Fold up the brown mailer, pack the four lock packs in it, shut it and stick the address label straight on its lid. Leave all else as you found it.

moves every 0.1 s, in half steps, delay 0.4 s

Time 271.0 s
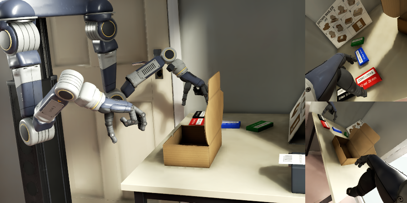C512 R477587547524597511588474539076t515501624i524593625m506592625r490540567l478539560e400587574 L543598680500600500403500525094t515508624i524399626m506399625r490460566l479461559e455586673

Lt500503500i498497499m499497500r499498525l501503514
Lt500504499i498496499m498496500r497473550l499492537
Li498497499m498496500r497440549l495459547
Lr499441530l491438531
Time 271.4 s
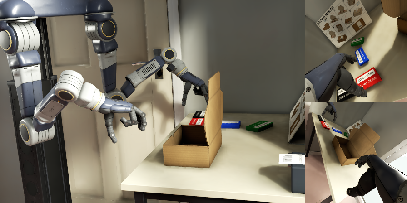C512 R477587547524597511588474539076t515501624i524593625m506592625r490540567l478539560e400587574 L543598680500600500403500525094t515508624i524399626m506399625r490460567l479461559e455586673

Lr500457506l494447508
Lr501484498l498473495
Lr500492499l500489495
L496518500t500491501i500508501m500508500r500508499l500502501
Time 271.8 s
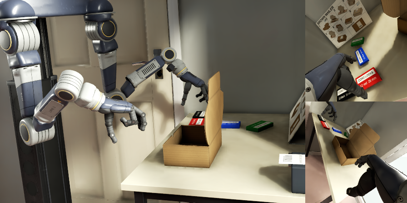C512 R477587547524597511588474539076t515501624i524593625m506592625r490540567l478539560e400587574 L543598680500600500403500525096t515511623i521395625m505395626r487423622l476441606e455586673

L494552502i500512501m500511500r500511500
L494570504i500507501m500511500l500504502
L496568504t500495500i500504500m500504500l500502501
L496558504t500495501i500502500
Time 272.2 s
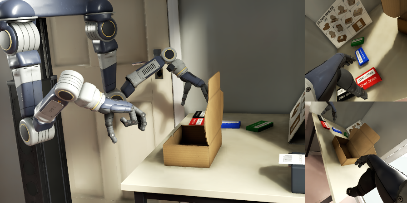C512 R477587547524597511588474539076t515501624i524593625m506592625r490540567l478539560e400587574 L543599680500600500403500525096t515512623i521394624m504394626r488395622l472400604e455586673

L496550502t501481501i500511501m500503500
L498536500t500495500i500501500m500501499
Lt501483500i500507501m500505500
L498502500t500509499i500496499m499500500
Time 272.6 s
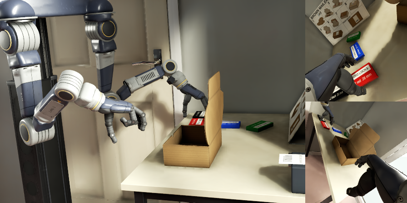C512 R477587547524597511588474539076t515501624i524593625m506592625r490540567l478539560e400587574 L543613680500600500403500525081t515501624i521405626m504405626r488406622l472405607e450587668

hold
L498498500500498500500
Lm500499500
hold
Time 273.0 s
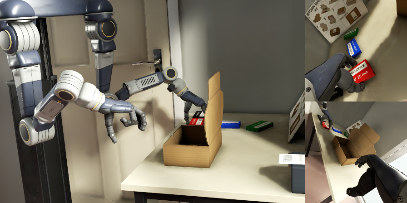C512 R477587547524597511588474539076t515501624i524593625m506592625r490540567l478539560e400587574 L543619680500600500403500525063t515488625i521411626m504408625r488406622l472405607e448587666

Lt500491500i500509500m501508500r500508500l500508502
Lt500488500i500513500m500512500r500512500l500511502
Lt500488500i500512500m500512500r500512500l500511501
Lt500489500i500510500m500511500r500511500
Lt500496500i500502500m500500499r500505500l500504500
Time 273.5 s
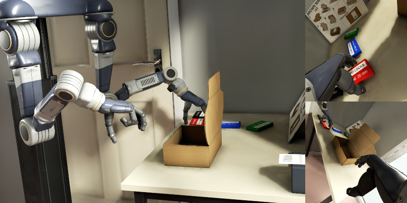C512 R477587547524597511588474539076t515501624i524593625m506592625r490540567l478539560e400587574 L542619680500600500403500525077t515499624i521407625m504407625r488406622l472405607e447587666

Lt500487499i500505500m500500499r500502500
Lt501478497i500508499m500501499r500502499
Lt501478497i500510499m500504500
Lt501478496i500513498m500507499l500503500
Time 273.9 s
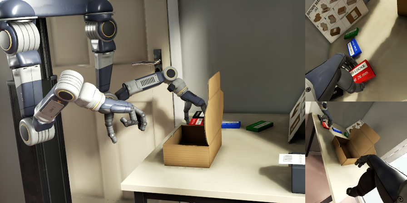C512 R477587547524597511588474539076t515501624i524593625m506592625r490540567l478539560e400587574 L542619680500600500403500525055t515489625i521419625m504419626r488419622l472418609e447587666

Lt500479496i500514498m500508499
hold
hold
hold
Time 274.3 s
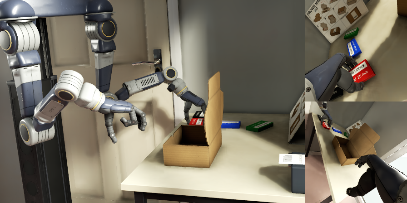C512 R477587547524597511588474539076t515501624i524593625m506592625r490540567l478539560e400587574 L542619680500600500403500525053t516486624i521419626m504418625r488419622l472420609e447587666

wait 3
L498462500
L498424500
L498410500
L498414498500502500500
L497424484500508500500
L494438466498516500500e528496529
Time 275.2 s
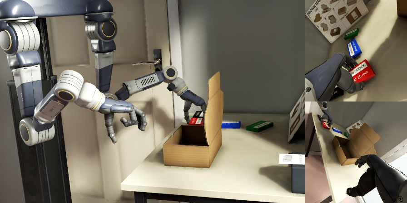C512 R477587547524597511588474539076t515501624i524593625m506592625r490540567l478539560e400587574 L542616680500600500403500525052t516487624i521420625m504420625r488420621l472423609e448587667

L489458440498528500500e517496523
L486476419500540500500
L483488401500548500500t499478496
L482494393500550500500
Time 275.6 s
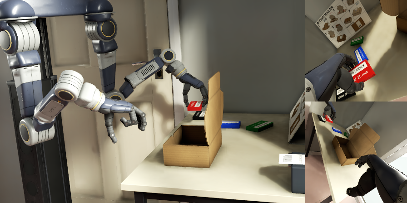C512 R477587547524597511588474539076t515501624i524593625m506592625r490540567l478539560e400587574 L542598679500600501404500527052t516487624i521420625m504420625r488420621l472423609e455587672

L482496389500552500500
L480496389500552500500
L480496391498552500500
L482496391498552500500
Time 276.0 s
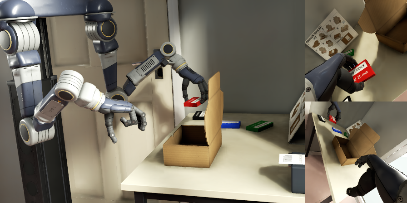C512 R477587547524597511588474539076t515501624i524593625m506592625r490540567l478539560e400587574 L540591662500600500415500553052t516487624i521420625m504420625r488419621l472423609e458586675

L482498391498552500500
L482498391498552500500
L482496389498552500500
L482494389498552500500e579468488
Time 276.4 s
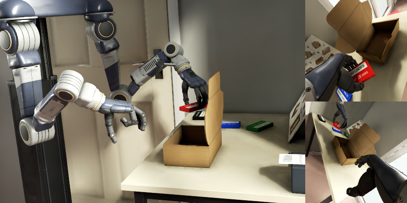C512 R477587547524597511588474539076t515501624i524593625m506592625r490540567l478539560e400587574 L536591637500600501443500582052t515487624i521420625m504420625r488419621l472423609e464585676

L482496391498552500500e581462478
L482496391498552498500
L482496389498552498500
L483496397498548500500
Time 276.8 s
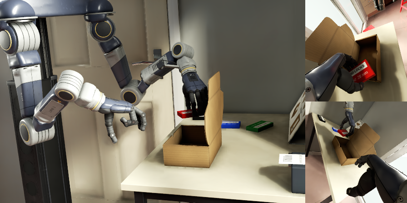C512 R477587547524597511588474539076t515501624i524593625m506592625r490540567l478539560e400587574 L532591612500600501480499598052t515487624i521420625m504420625r488419621l472423609e478581676

L489496436498528500500
L497496480
R498498502
hold
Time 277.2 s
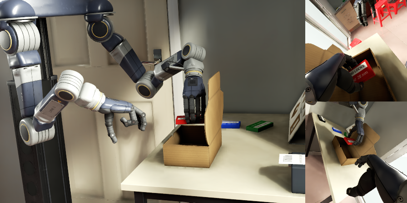C512 R477587547524597511588474539076t515501624i524593625m506592625r490540567l478539560e400587574 L528590588500600501521499598052t515487624i521420625m504420625r488419621l472423609e496571668

hold
hold
L500500502
L500500502
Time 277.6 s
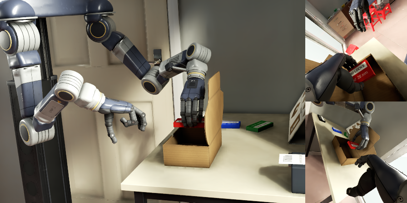C512 R477587547524596511588474539076t515501624i524593625m506592625r490540567l478539560e400587574 L527590579500600500533500594052t515487624i521420625m504420625r488419621l472423609e500567662

hold
hold
L498534502
L496570502
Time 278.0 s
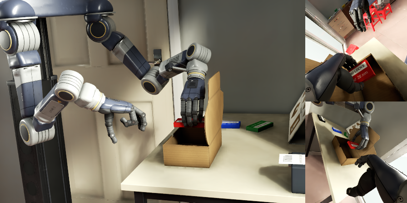C512 R477587547524597511588474539076t515501624i524593625m506592625r490540567l478539560e400587574 L527590579500600500533500594052t515487624i521420625m504420625r488419621l472423609e500568662

L496580502
L498576502
L498570502
L498564500
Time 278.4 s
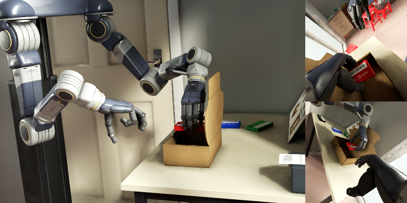C512 R477587547524596511588474539076t515501624i524593625m506592625r490540567l478539560e400587574 L527595580500600500533500594052t515487624i521420625m504420625r488419621l472423609e499569663

L498550500
L498534502
L498516502
hold
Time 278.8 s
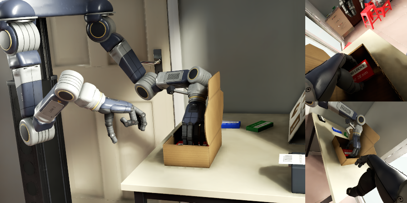C512 R477587547524597511588474539076t515501624i524593625m506592625r490540567l478539560e400587574 L527612580500600500533500594052t515487624i521420625m504419625r488419621l472423609e493573663

L498498500
hold
Lt501478497i499513499r500503500
hold
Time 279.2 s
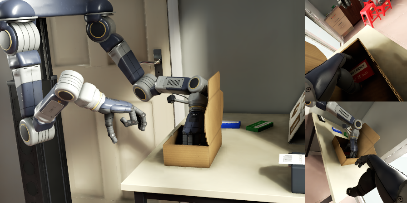C512 R477587547524596511588474539076t515501624i524593625m506592625r490540567l478539560e400587574 L527619580500600500533500594052t515487624i521420625m504420625r488419621l472423609e491574663

hold
L498496500
hold
L498498502
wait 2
Lt500489499i500506499m500503499r500501500
Lt499500500i500501500m500501500r500501500
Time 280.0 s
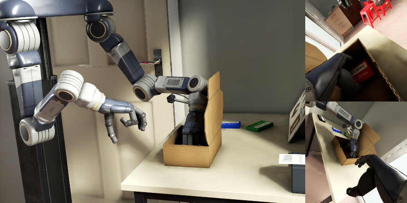C512 R477587547524597511588474539076t515501624i524593625m506592625r490540567l478539560e400587574 L527618580500600500533500594052t515487624i520420626m504420625r488420622l472423609e491574663

Lt500501500i500498500m500498500r500498500l500498500
Lt500502500i500497500m500497500r500497500l500497500
Lt500503500i500496500m500496500r500495500l500495500
Lt500508500i500492500m500492500r500492500l500490500
Lt500510500i500490500m500491500r500490500l500486498
hold
Lt500504500
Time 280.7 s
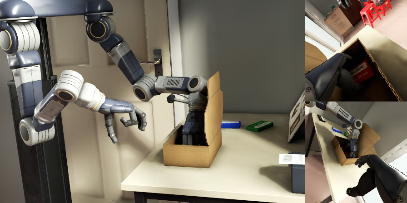C512 R477587547524597511588474539076t515501624i524593625m506592625r490540567l478539560e400587574 L527618580500600500533500594057t515489625i521418626m503418625r487418622l472421609e491575663

Lt500501500
Lm501499500
hold
L498488500
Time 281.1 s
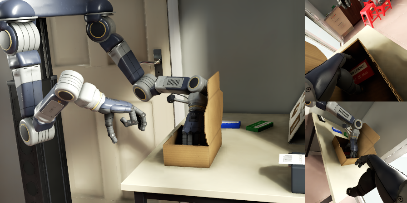C512 R477587547524597511588474539076t515501624i524593625m506592625r490540567l478539560e400587574 L527618580500600500533500594075t515499625i521408626m503409625r487408622l472407608e491574663

L498468500e514490503
L498448500
L498432502
L498420504
L500414508500498500500
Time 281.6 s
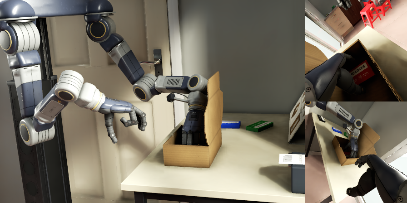C512 R477587547524597511588474539076t515501624i524593625m506592625r490540567l478539560e400587574 L527617580500600500533500594078t515500625i521407626m504407625r487407622l472406607e491574663

L503422526500492500500
L509442552500484500500
L514466577500474502500
L517486599500464502500
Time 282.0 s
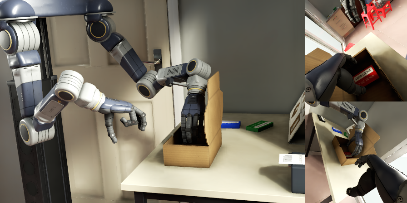C512 R477587547524596511588474539076t515501624i524593625m506592625r490540567l478539560e400587574 L527601580500600500533500595078t515500625i521407626m504407625r487407622l472406607e495572664

L520496613502460500500
L520500617502460500500e442528545
L520502617500460500500
L520502617502460500500
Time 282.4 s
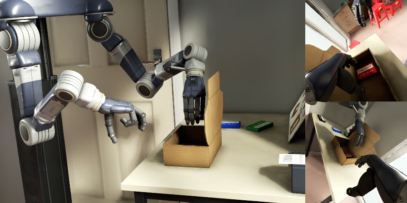C512 R477587547524596511588474539076t515501624i524593625m506592625r490540567l478539560e400587574 L530590594500600500517500599078t515500625i521407626m504407625r487407622l472406607e494572669

L520502617502460500500
L520502617500460502500
L520502617502460502500
L522502617502458500500
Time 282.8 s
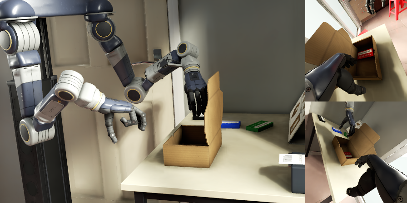C512 R477587547524596511588474539076t515501624i524593625m506592625r490540567l478539560e400587574 L534590619500600499486501599078t515500625i521407626m504407625r487407622l472406607e480579679

L522502617502458500500
L520500617502460500500
L520500617500460500500
L520502617500460500500e497496522
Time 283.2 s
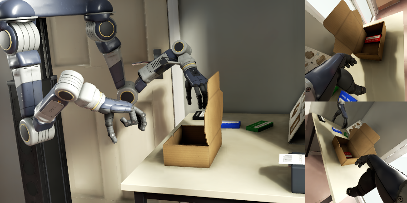C512 R477587547524597511588474539076t515501624i524593625m506592625r490540567l478539560e400587574 L539590646500600500455500590078t515500625i521407626m504407625r487407622l472406607e470583681

L520500615502460500500
L520500615502460500500
L520500615502458500500
L520500617502458500500
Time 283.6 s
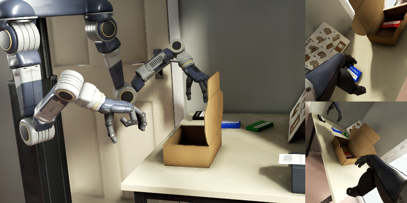C512 R477587547524597511588474539076t515501624i524593625m506592625r490540567l478539560e400587574 L544591672500600499429501571078t515500625i521407626m504407625r487407622l472406607e467583683

L517512601502464500500
L512536575500474498500
L506540544500484498500
L501520516
